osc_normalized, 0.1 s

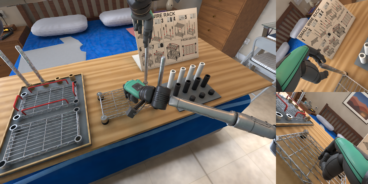R 524 99 233, 28 28 -92, 64 66 40, 0, tips 21 44 80, 17 51 125, 6 44 74, -10 40 66, -22 38 60. L 638 26 445, -1 1 -100, -100 7 1, 22, tips 15 -28 124, 24 -66 125, 6 -65 125, -10 -40 63, -22 -40 55. Base. Head 6 39. Camera 142 8 683, 68 8 -73, 10 -100 -1

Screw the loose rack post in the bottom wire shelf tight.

[0.000, 0.000, 0.000, 0.000, 0.000, 0.000, 1.00, 0.000, 0.000, 0.000, 0.000, 0.000, 0.000, 0.000, 0.000, 0.000, 0.000, 0.000, 0.000, 0.000, 0.000, 0.000, -0.001, 0.002, -0.002, 0.006, -0.001, 0.257, 0.55, 0.000, -0.007, 0.000, 0.000, 0.007, 0.000, 0.000, 0.000, 0.000, 0.001, -0.001, 0.011, -0.004, -0.004, 0.008, 0.000, 0.000, 0.000, 0.000, 0.000]
